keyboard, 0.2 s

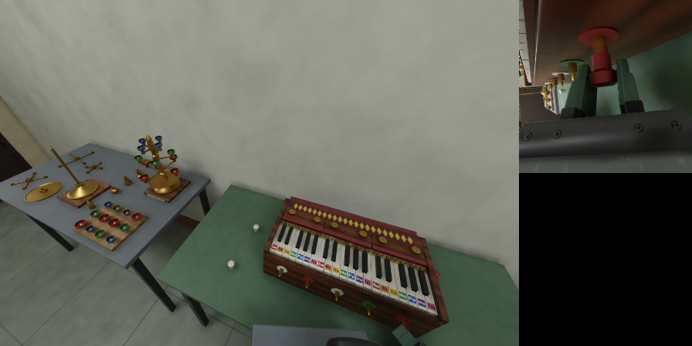R 409 702 139, -19 41 89, 58 78 -24, 25. Base. Camera 792, 0 62 78, 100 0 0

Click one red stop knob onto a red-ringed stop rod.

> d1 w1 z10
